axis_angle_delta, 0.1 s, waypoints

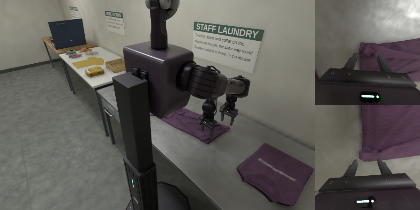R 587 -95 881, 5 0 -100, -5 100 0, 60. L 385 -73 881, 7 0 -100, 4 100 0, 61. Base. Camera -428 -589 1693, 52 66 -54, 77 -63 -4

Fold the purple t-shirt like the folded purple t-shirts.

right position: 0.4 -0.6 -2.6; rotation: 0.22 -0.21 0.95 1.5; gripper: 5.7
left position: 0.0 -0.9 -2.4; rotation: 0.01 0.43 -0.90 3.4; gripper: 5.9
base: 0.0 0.0 0.0
